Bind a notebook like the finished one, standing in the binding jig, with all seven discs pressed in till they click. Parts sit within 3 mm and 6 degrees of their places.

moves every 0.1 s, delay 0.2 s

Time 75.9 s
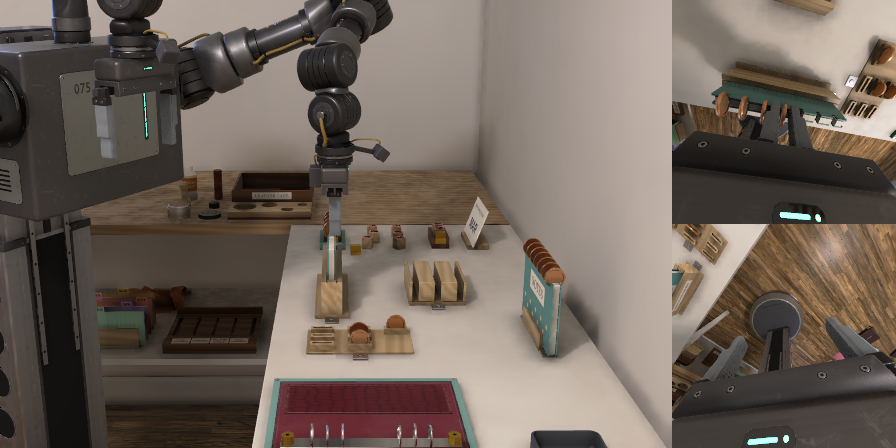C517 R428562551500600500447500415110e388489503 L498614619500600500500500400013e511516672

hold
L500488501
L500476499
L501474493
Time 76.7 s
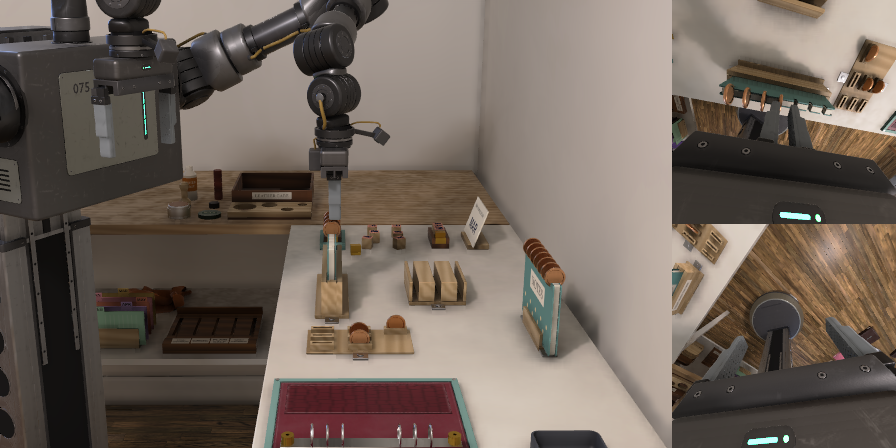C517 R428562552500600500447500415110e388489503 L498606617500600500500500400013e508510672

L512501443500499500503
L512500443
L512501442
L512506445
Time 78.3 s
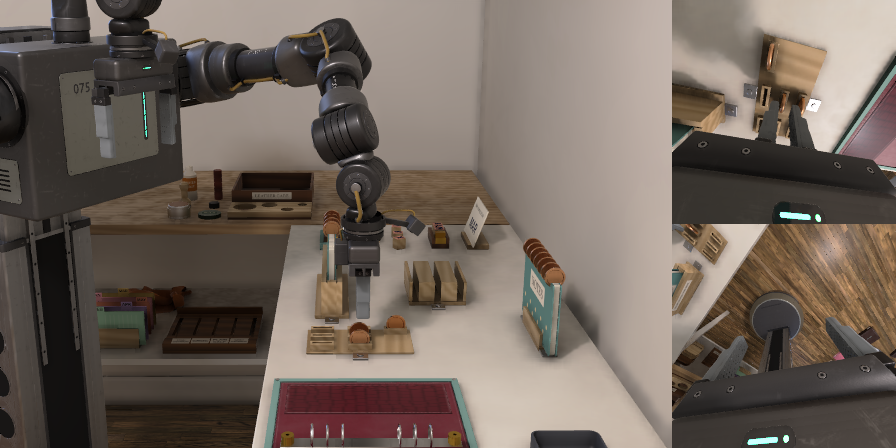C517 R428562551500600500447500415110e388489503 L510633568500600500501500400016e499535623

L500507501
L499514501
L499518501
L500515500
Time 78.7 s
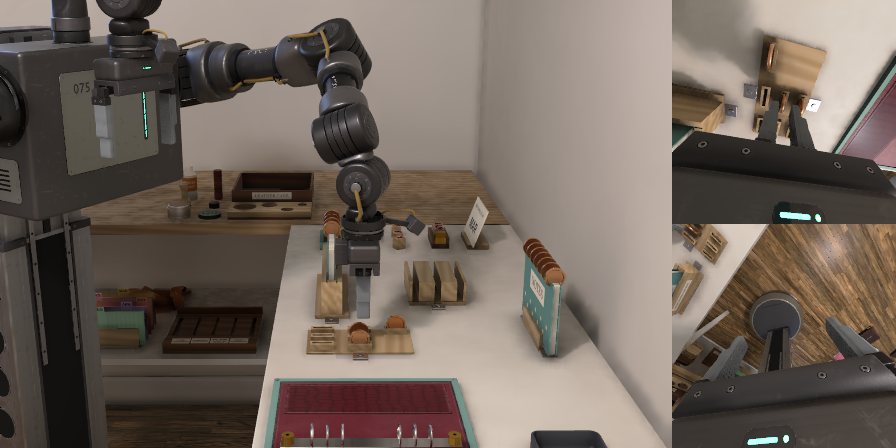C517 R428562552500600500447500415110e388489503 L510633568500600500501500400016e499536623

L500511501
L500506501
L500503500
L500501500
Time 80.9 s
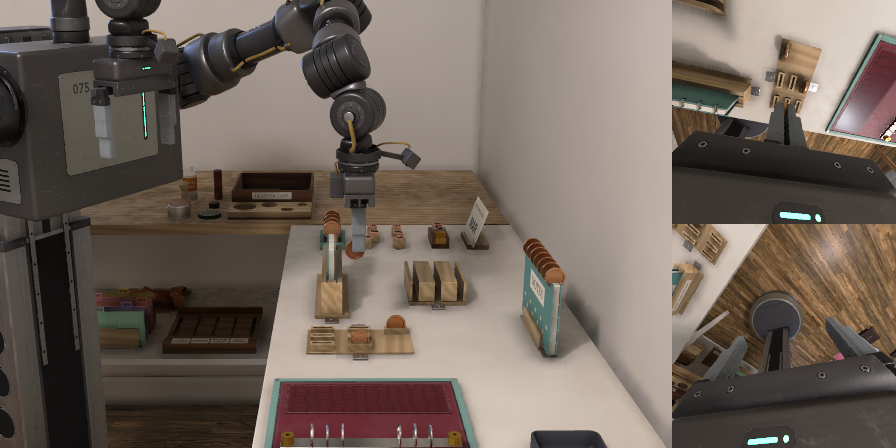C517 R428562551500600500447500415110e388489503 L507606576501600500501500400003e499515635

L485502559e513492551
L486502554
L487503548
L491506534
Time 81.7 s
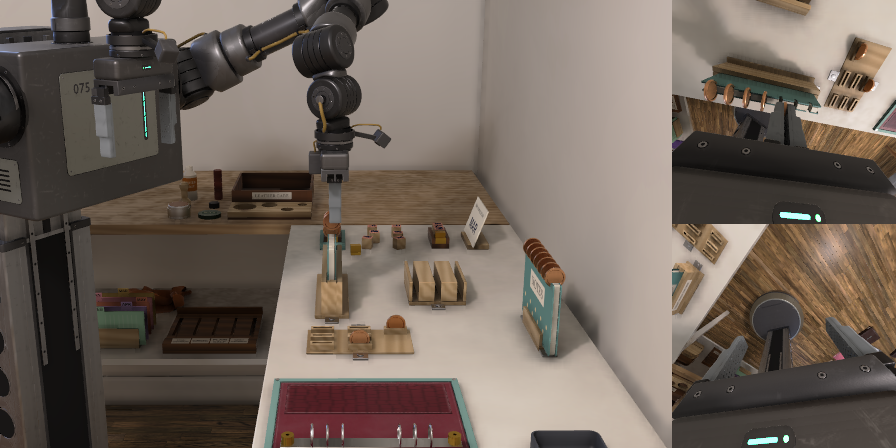C517 R428562552500600500447500415110e388489503 L498607612500600500501500400003e508511667

hold
hold
hold
hold
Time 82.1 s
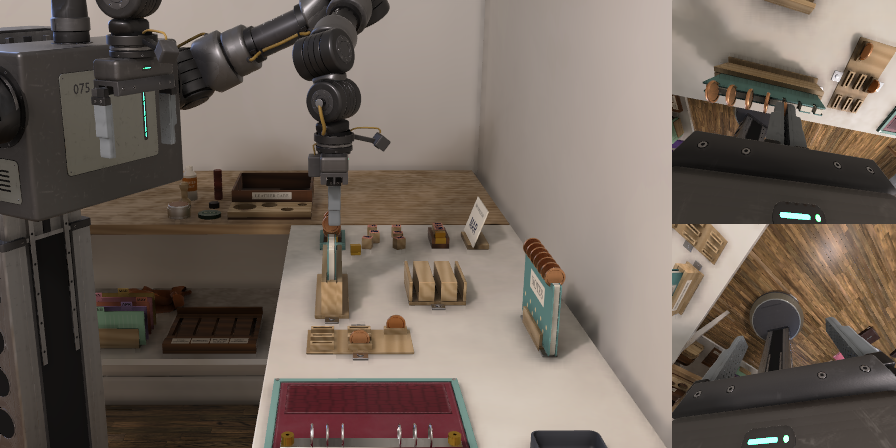C517 R428562552500600500447500415110e388489503 L498608613500600500501500400003e509512668

L500502500
L500504500
L501507500
L501508500
L500509500
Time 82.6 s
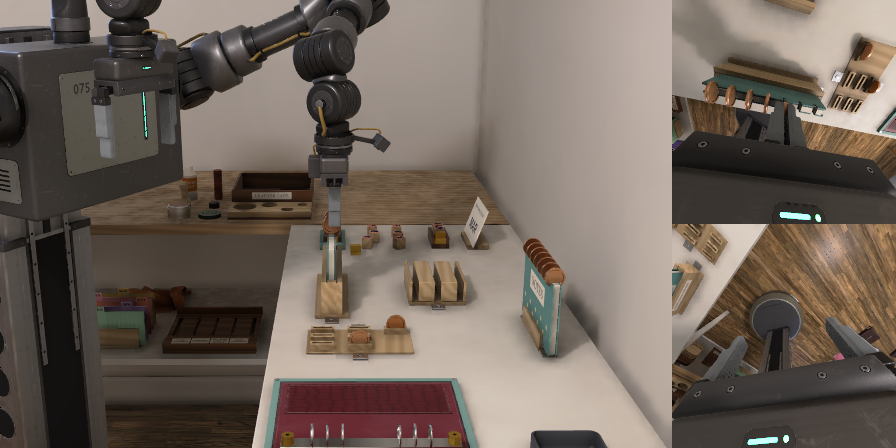C517 R428562552500600500447500415110e388489503 L498609613500600500501500400003e509513668

L499509500
L500508500
L500506500
L500505500
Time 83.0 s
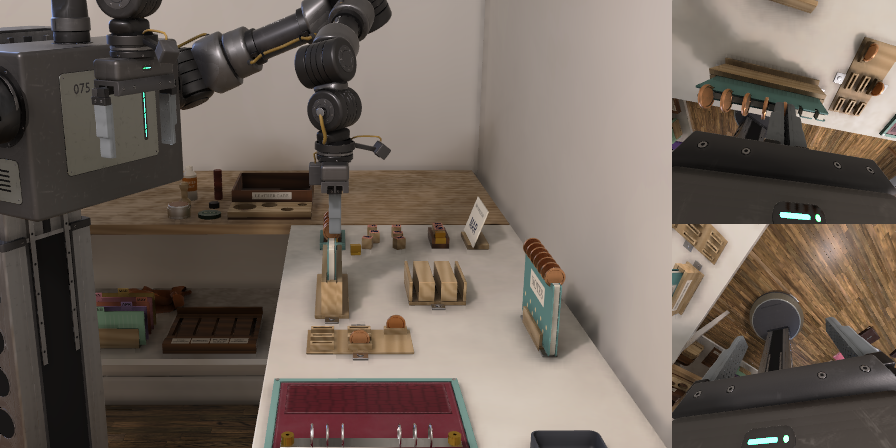C517 R428562552500600500447500415110e388489503 L498612613500600500501500400003e510515667

hold
L500502500
L501499500
L500497500
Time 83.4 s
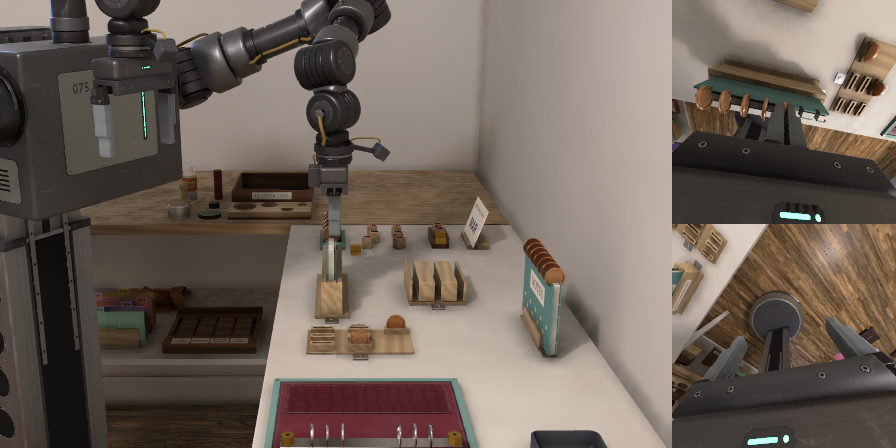C517 R428562552500600500447500415110e388489503 L498613613500600500501500400003e510515666

L500496500
hold
hold
hold
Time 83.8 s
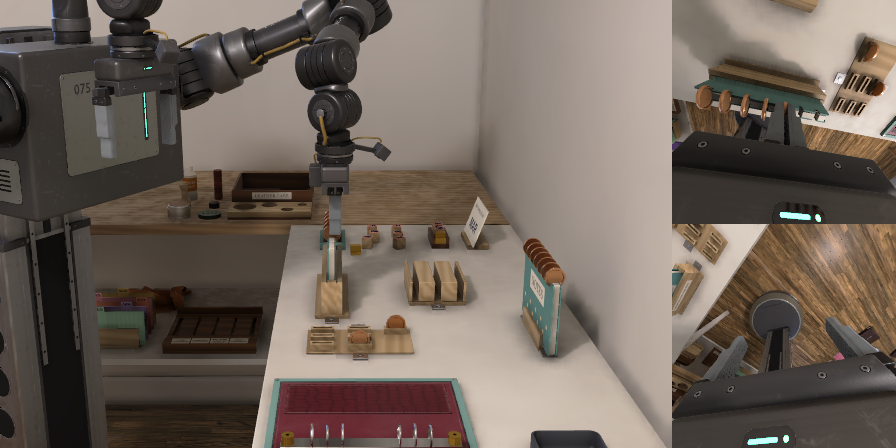C517 R428562552500600500447500415110e388489503 L498612613500600500501500400003e510515667

hold
hold
hold
hold
L500504500
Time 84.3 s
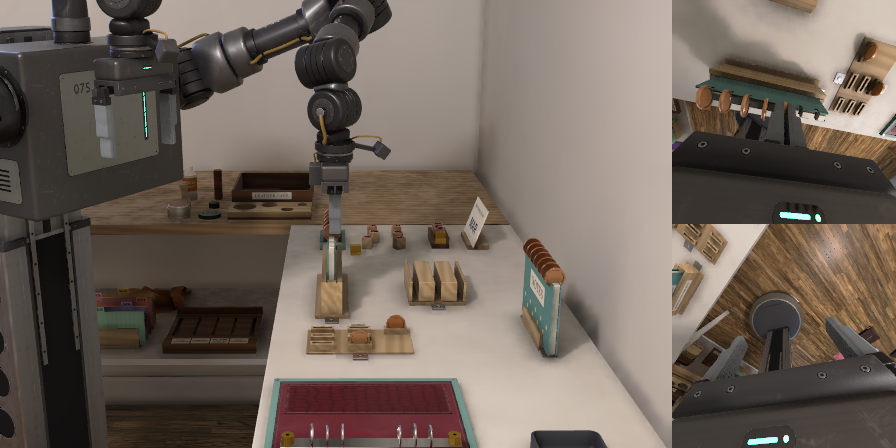C517 R428562552500600500447500415110e388489503 L498612613500600500501500400003e510515667

L500507500
L500506500
L500504500500500500510
hold
L500504500
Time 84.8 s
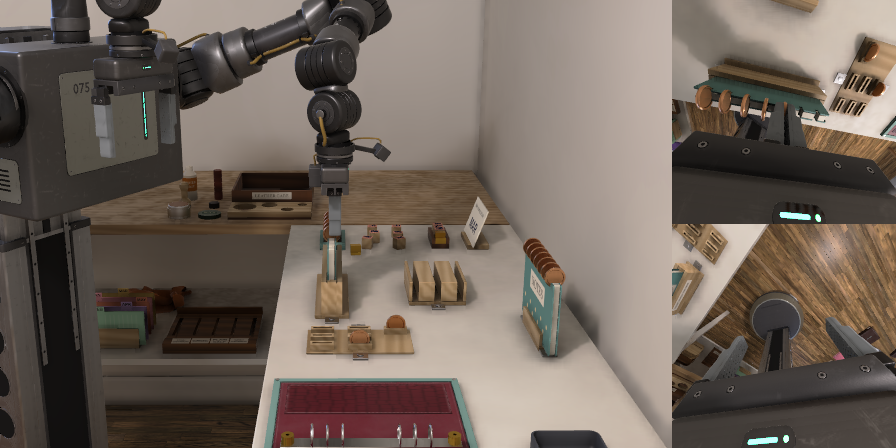C517 R428562552500600500447500415110e388489503 L498613613500600500501500400003e510516667

hold
hold
hold
hold
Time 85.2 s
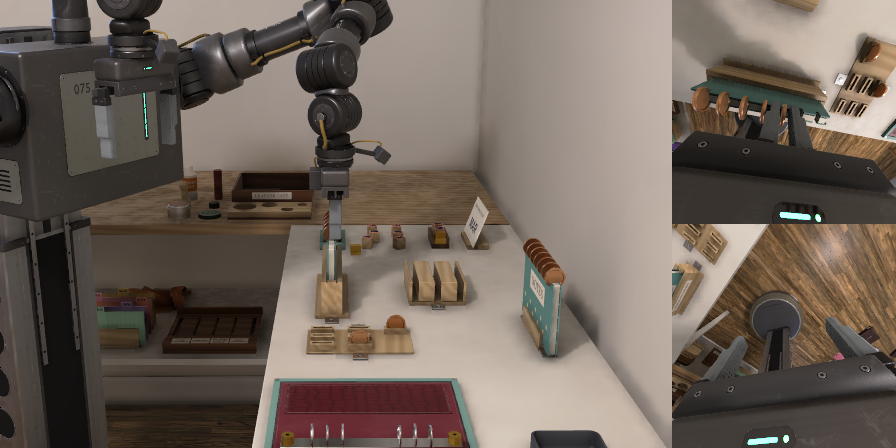C517 R428562551500600500447500415110e388489503 L498614613500600500501500400013e510516666

L500488500
L501477499
L502474492
L503482483
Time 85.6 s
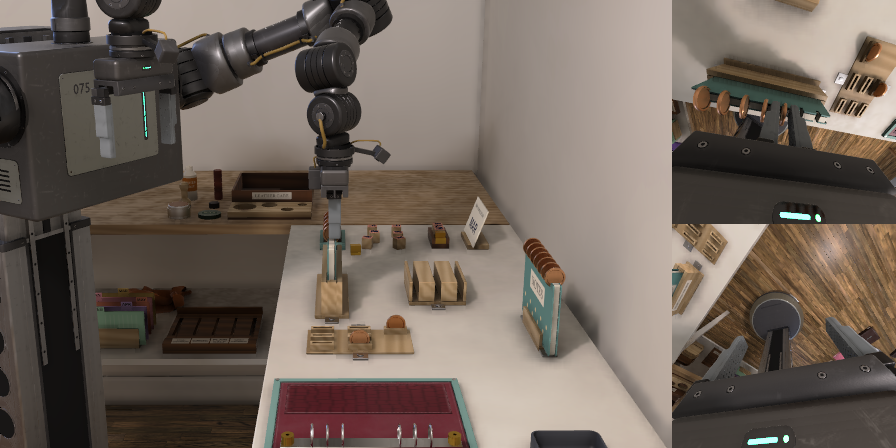C517 R428562552500600500447500415110e388489503 L498613613500600500501500400013e510516667

L506491467
L510497454e490498458
L511500446
L512500443500500500503
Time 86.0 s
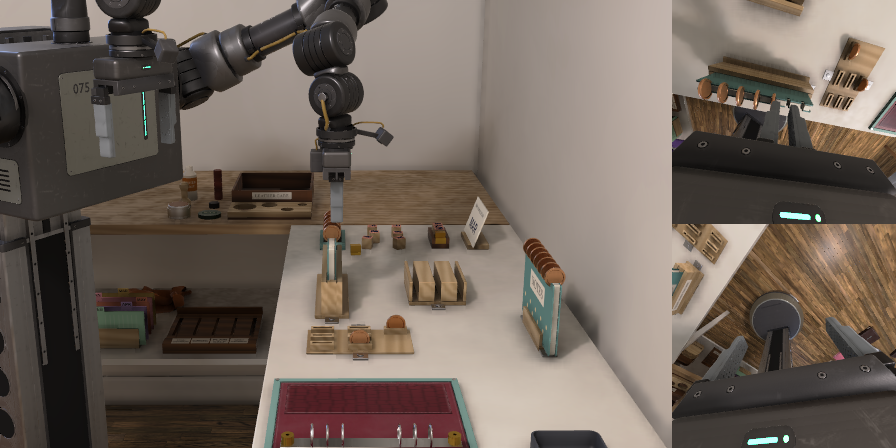C517 R428562552500600500447500415110e388489503 L500605607500600500501500400013e508511663

L511500442
L512501443
L512506443
L511513448
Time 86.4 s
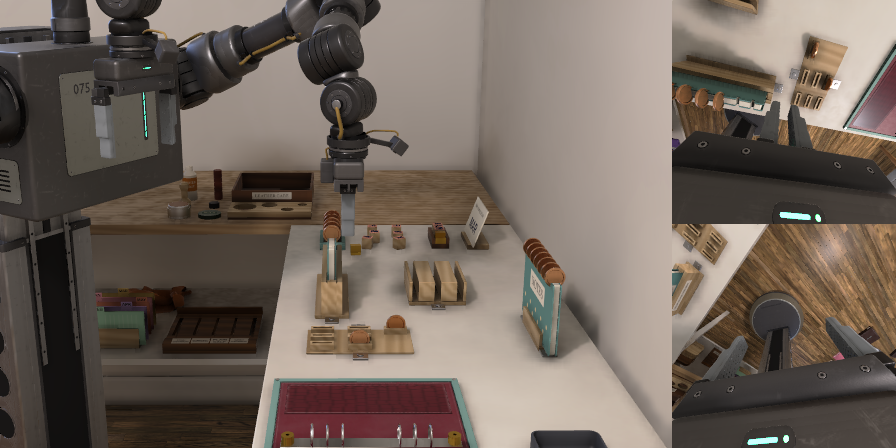C517 R428562551500600500447500415110e388489503 L504605585499600501501501400015e502513643

L508526458
L506539471
L504550485
L503553495
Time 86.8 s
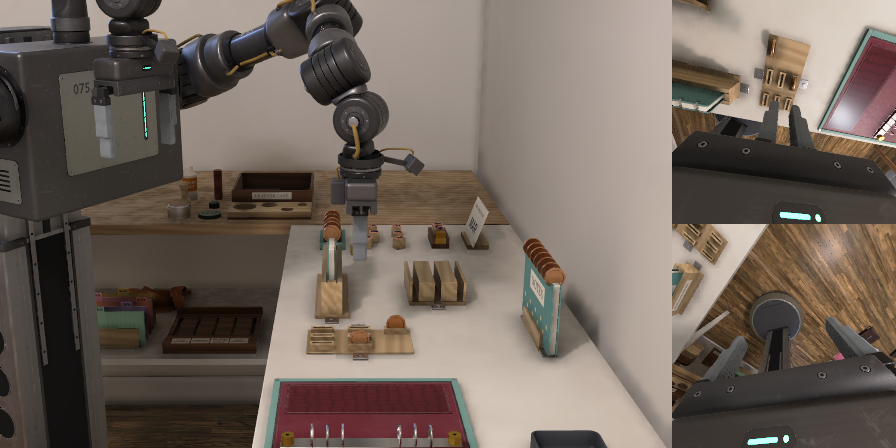C517 R428562551500600500447500415110e388489503 L508609564499600500501500400016e493520623

L501545500
L500531501
L500515500
hold
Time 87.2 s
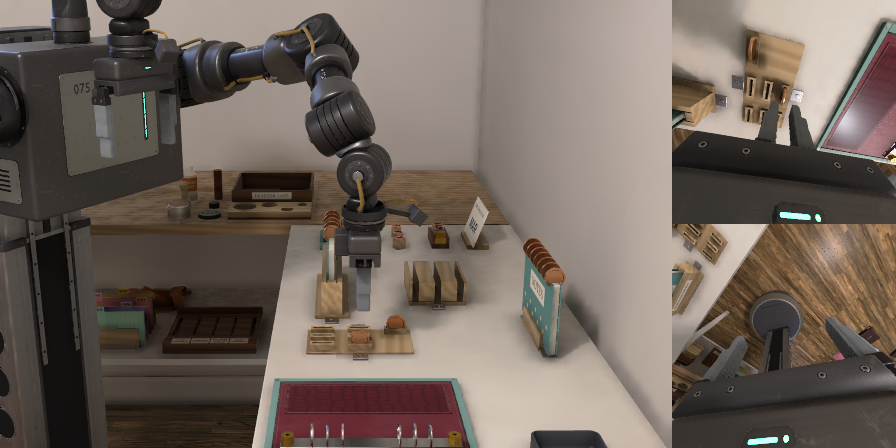C517 R428562552500600500447500415110e388489503 L509629561500600500501500400016e493534616

hold
hold
hold
L500507501
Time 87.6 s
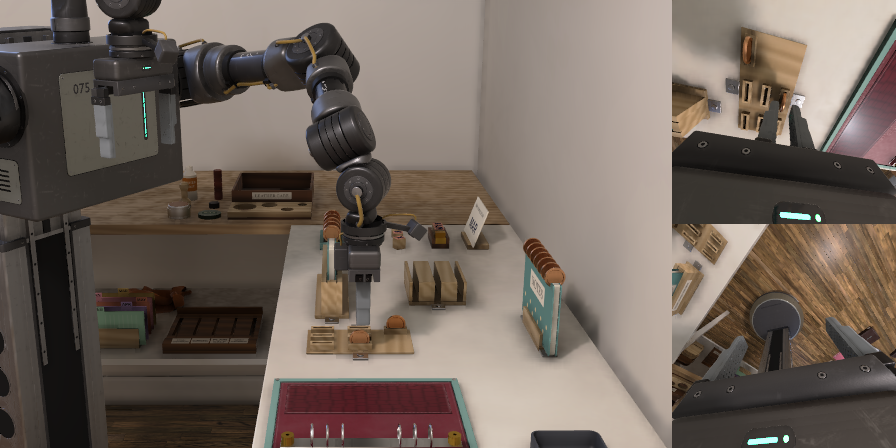C517 R428562552500600500447500415110e388489503 L509632561500600500501500400016e493537616

L500515501
L500519501
L500516500
L500511500
L499507500
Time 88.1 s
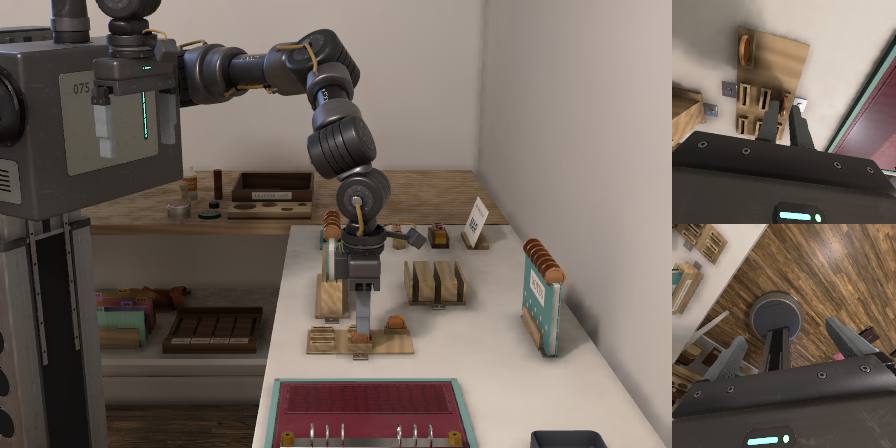C517 R428562552500600500447500415110e388489503 L509637561500600500501500400016e493540615

hold
hold
L500499500500500500484
hold
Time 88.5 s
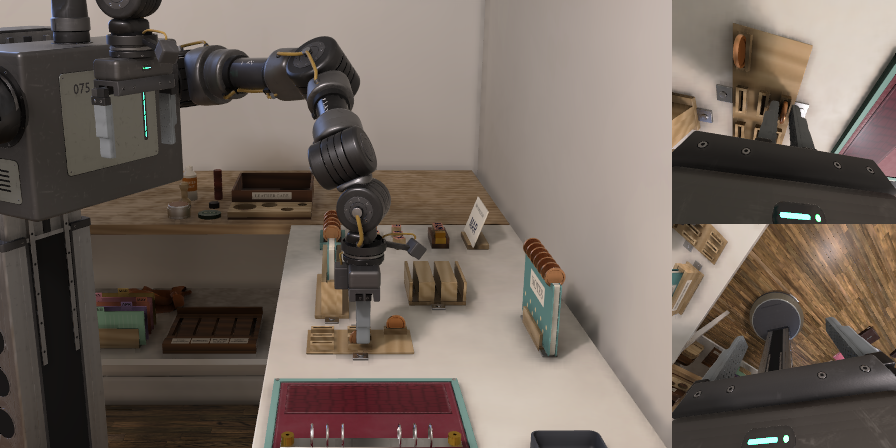C517 R428562552500600500447500415110e388489503 L509640561500600500501500400016e493542615

hold
L500500500
hold
hold
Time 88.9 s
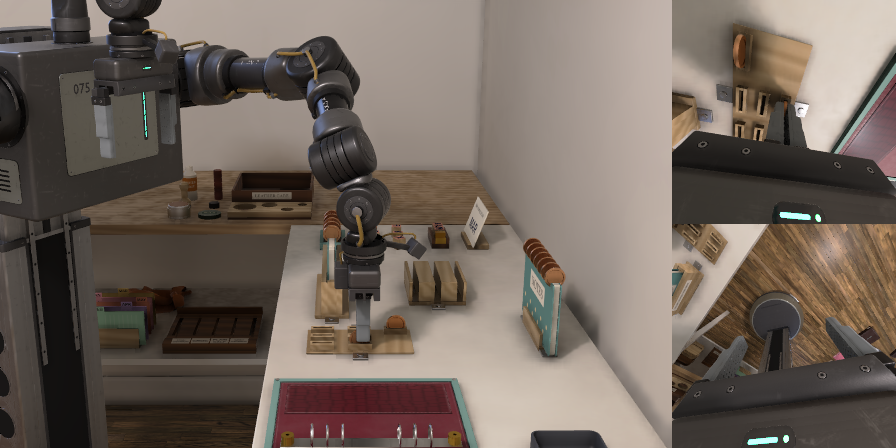C517 R428562552500600500447500415110e388489503 L509640561500600500501500400003e493542615

L500486500
L500470500
L500452500
L499445502
L499440504
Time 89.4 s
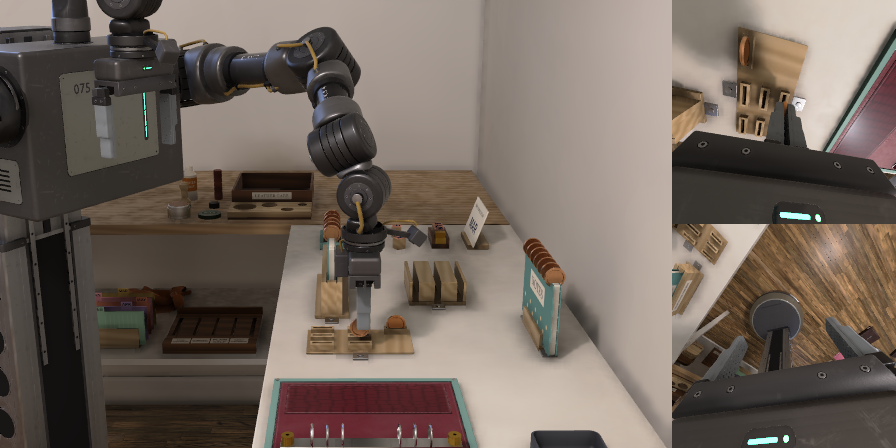C517 R428562551500600500447500415110e388489503 L510633560500600500501500400003e493539616

L497444509
L494455522
L491469537
L488485551
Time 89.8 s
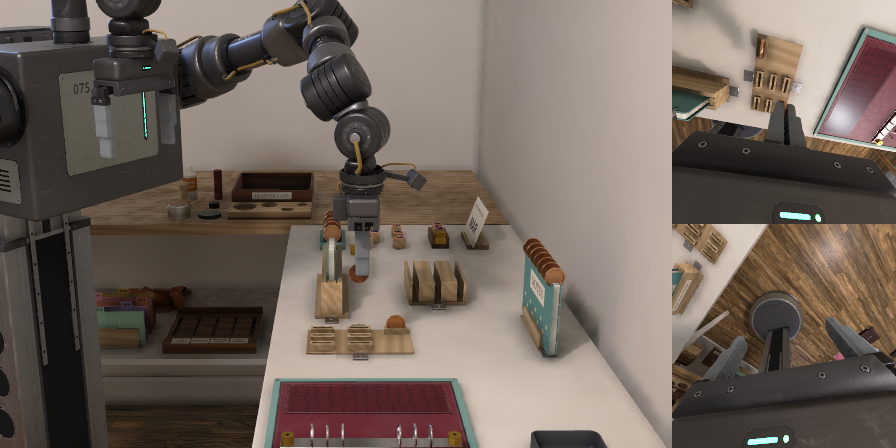C517 R428562551500600500447500415110e388489503 L509611563500600500501500400003e492523620

L487495559
L486501561
L485502560
L486502554
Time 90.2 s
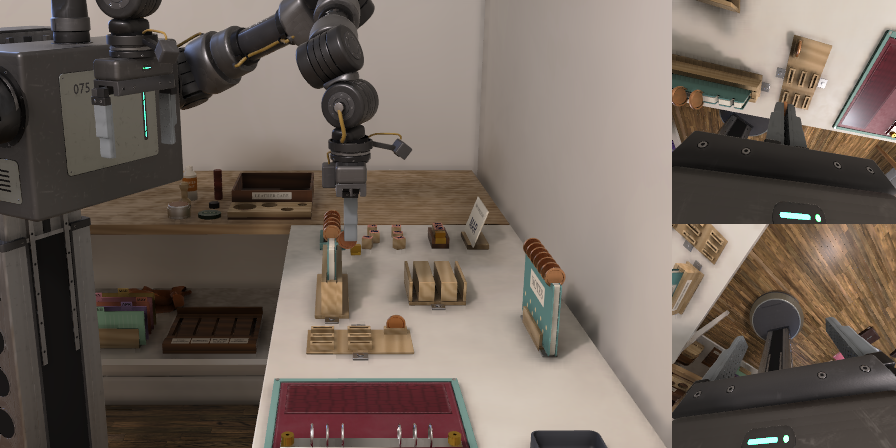C517 R428562552500600500447500415110e388489503 L504605582500600500501500400003e500513638

L487503548501501500500
L491507535
L495509522
L498507509
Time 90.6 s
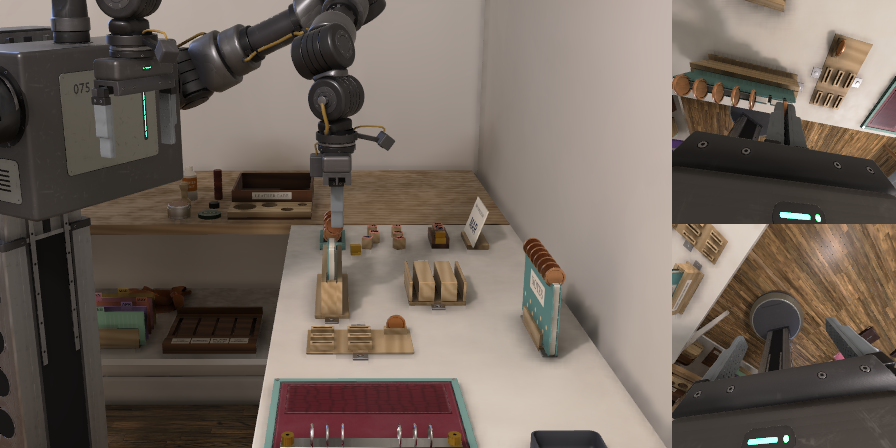C517 R428562552500600500447500415110e388489503 L499606603501600500500500400003e506511657

hold
hold
hold
hold
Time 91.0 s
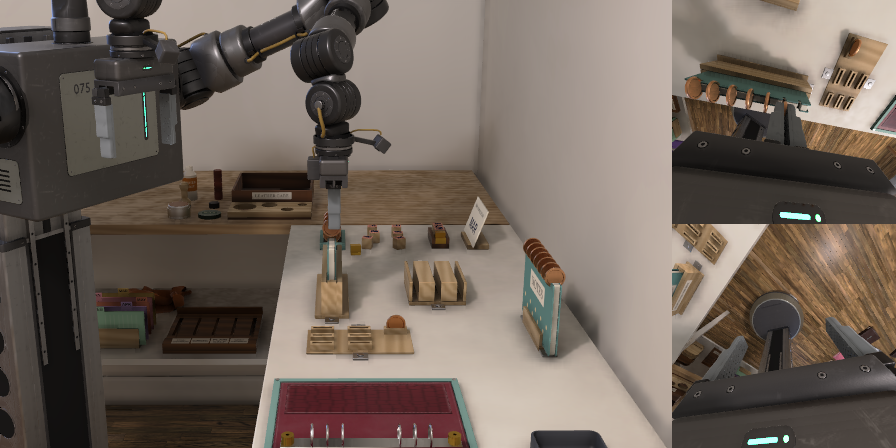C517 R428562551500600500447500415110e388489503 L498608607500600500500500400003e508512661

hold
hold
L500503500
L501505500
L501508500
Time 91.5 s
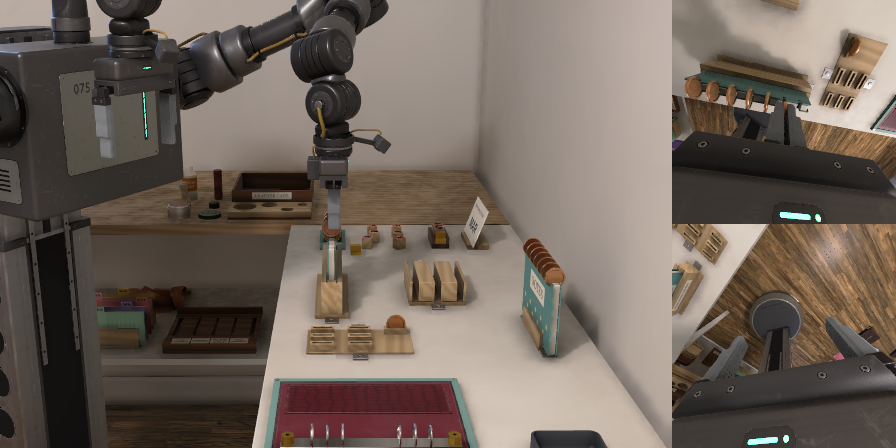C517 R428562552500600500447500415110e388489503 L498608607500600500500500400003e508512661

L500509500
L500509500
L500509500
L500508500
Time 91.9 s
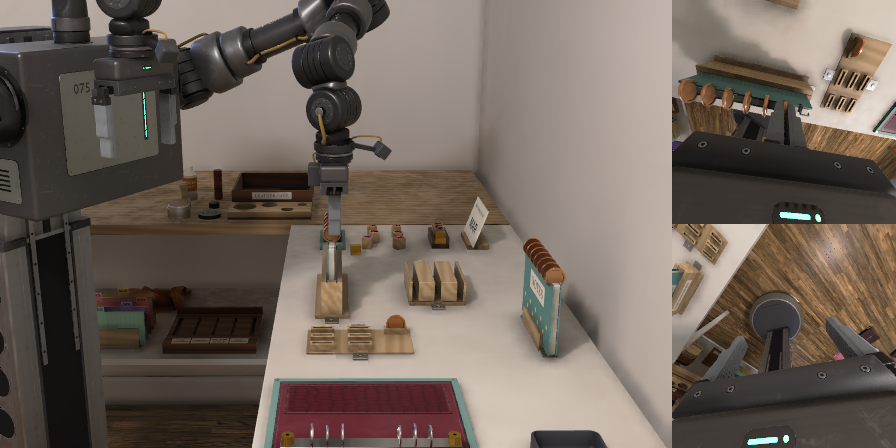C517 R428562552500600500447500415110e388489503 L498611607500600500500500400003e508514661

L500507501
hold
hold
L500502500
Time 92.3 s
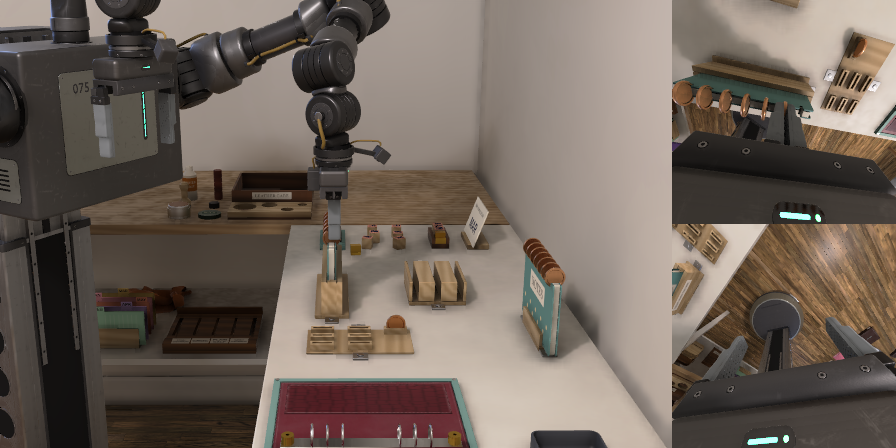C517 R428562552500600500447500415110e388489503 L498612607501600500500500400003e509516660

L500499500
L500498500
L500497500
hold
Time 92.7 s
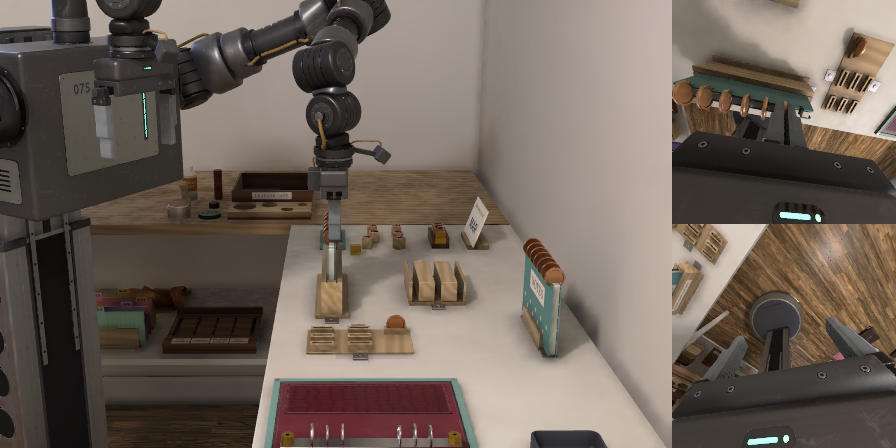C517 R428562552500600500447500415110e388490503 L498612607500600500500500400003e509515660

hold
hold
hold
hold
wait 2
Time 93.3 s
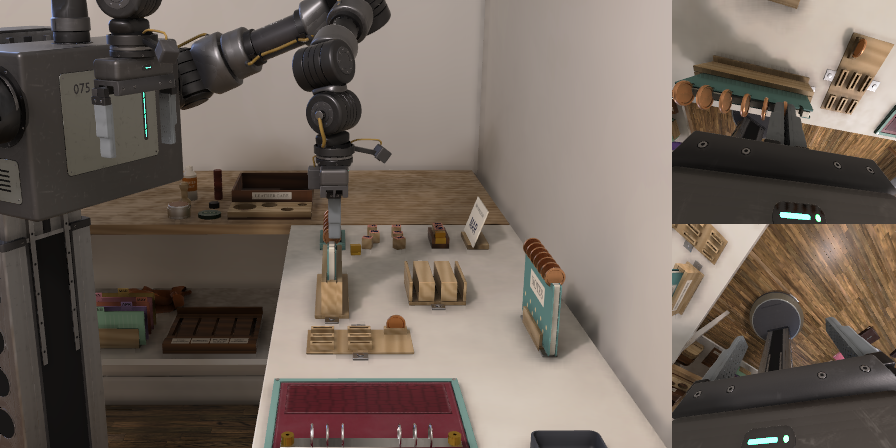C517 R428562552500600500447500415110e388489503 L498612607500600500500500400003e509515660

L500503500
L500506500
L500506500
L500504500500500500510
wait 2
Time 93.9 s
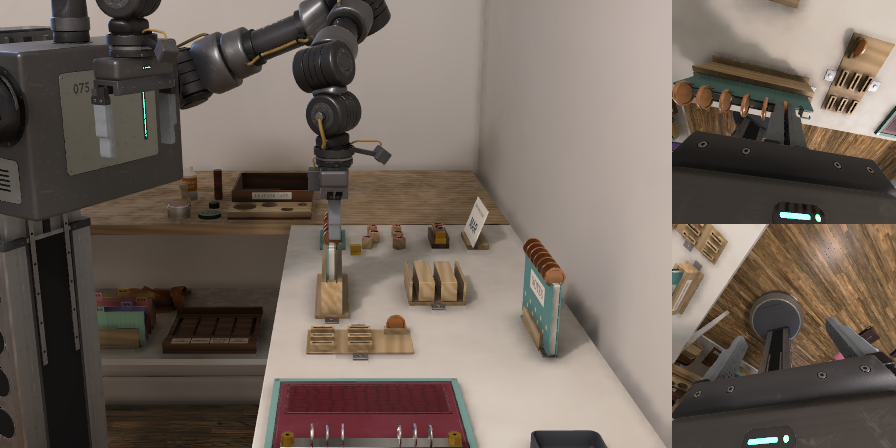C517 R428562552500600500447500415110e388489503 L498613607500600500500500400003e509516660

hold
L500501500
hold
hold
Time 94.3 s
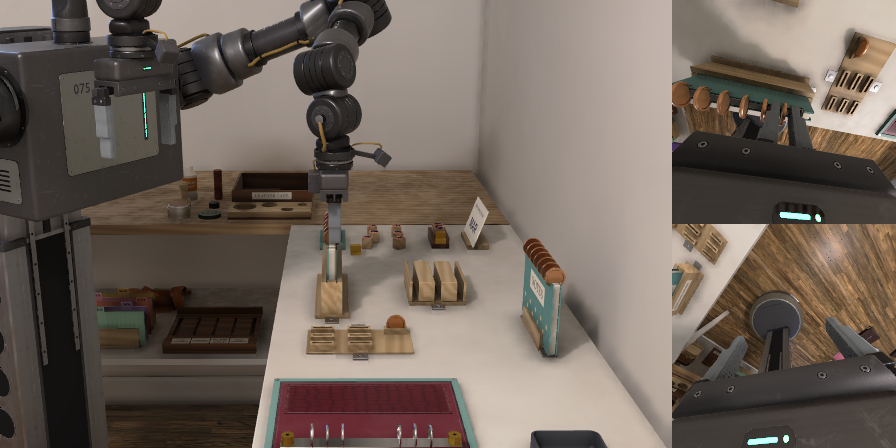C517 R428562551500600500447500415110e388489503 L498614606500600501500501400013e509516660

hold
hold
L500488500
L501477499
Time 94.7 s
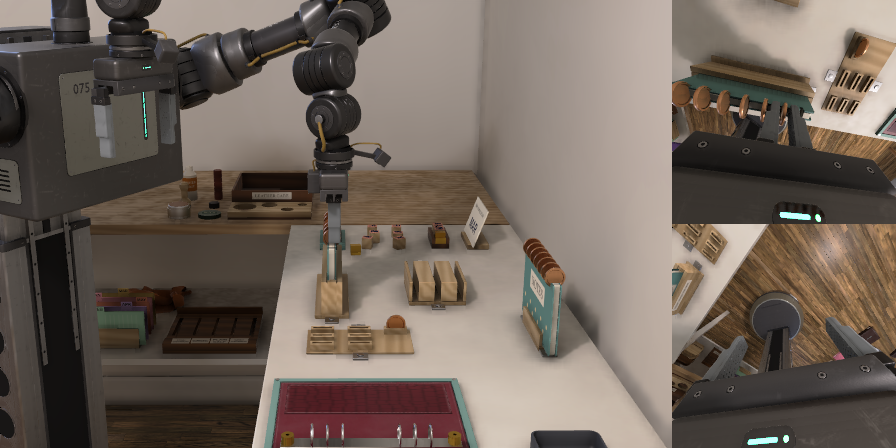C517 R428562552500600500447500415110e388489503 L498614607500600500500500400013e509516660

L505474494
L511482487
L521491475
L530497465
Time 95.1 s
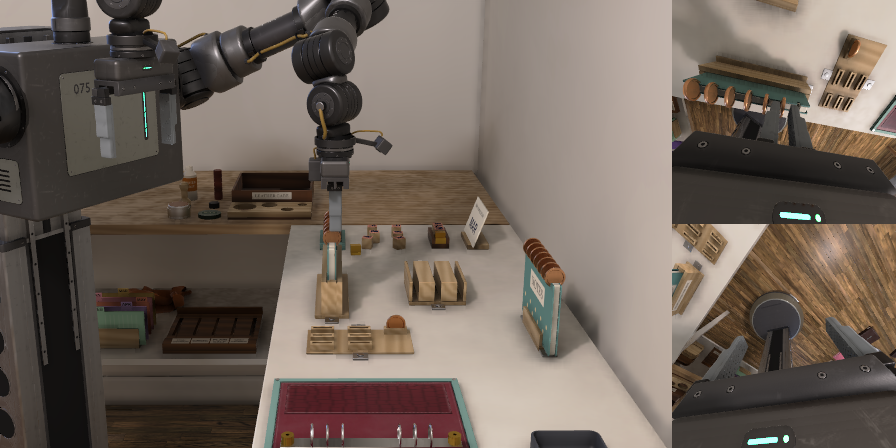C517 R428562552500600500447500415110e388489503 L499607606500600500500500400013e508512661

L535500458500499500500
L536502457500499500503
L536506457
L534514460
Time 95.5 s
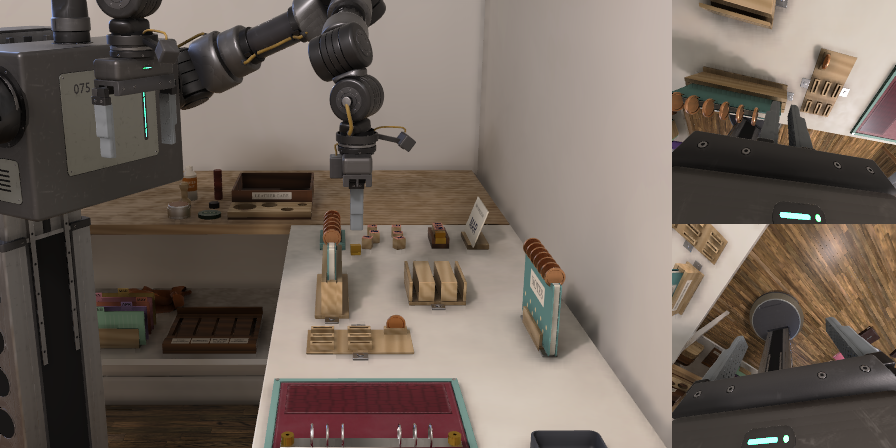C517 R428562552500600500447500415110e388489503 L509605594500600501500501400013e506513651

L528528468
L519541478
L510550489
L504552496
